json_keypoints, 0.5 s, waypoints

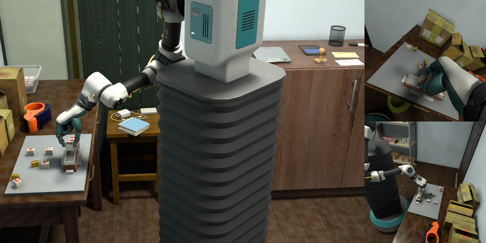R 327 -358 851, 11 13 -99, 77 -64 0, 10, tips 15 29 124, 15 64 125, 7 45 63, -10 43 56, -22 41 51. Base. Camera 1103 974 1712, -62 -63 -46, -72 70 1
{"arm": {"points": [313.7, -373.7, 969.7, 315.5, -348.5, 851.4, 338.6, -367.8, 851.5], "thumb": [15.4, 29.0, 124.1], "index": [15.1, 63.6, 125.3], "middle": [6.7, 44.6, 62.6], "ring": [-9.9, 43.0, 55.9], "little": [-21.7, 41.4, 50.6]}, "base": [0.0, 0.0, 0.000]}

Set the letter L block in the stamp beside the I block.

{"arm": {"points": [314.4, -373.1, 968.2, 320.0, -350.7, 850.0, 335.5, -363.4, 850.0], "thumb": [17.0, 47.7, 118.4], "index": [18.0, 45.2, 118.8], "middle": [6.7, 45.0, 63.0], "ring": [-9.8, 43.0, 55.8], "little": [-21.3, 41.2, 50.9]}, "base": [0.0, 0.3, 0.000]}
